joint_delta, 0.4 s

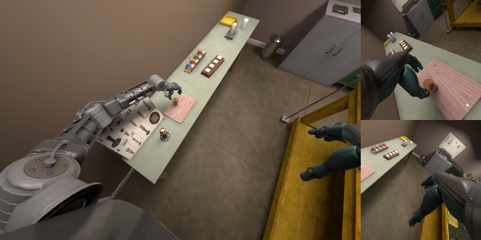R joints 104 60 -69 131 82 -98 69, 421 -184 1467, 0 0 -100, 100 0 0, 96, tips 15 -12 123, 21 106 124, 4 106 125, -13 107 122. L joints 32 45 -39 72 58 -44 -6, 630 374 1022, 1 0 -100, -96 27 -1, 64, tips 15 -8 124, 24 -86 125, 6 -86 125, -10 -40 66. Torso joints 604. Base. Camera 210 35 1746, 35 24 -91, 57 -82 0

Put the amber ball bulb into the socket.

L517442497403428536569500t500500500i500499500m499500500r500500500
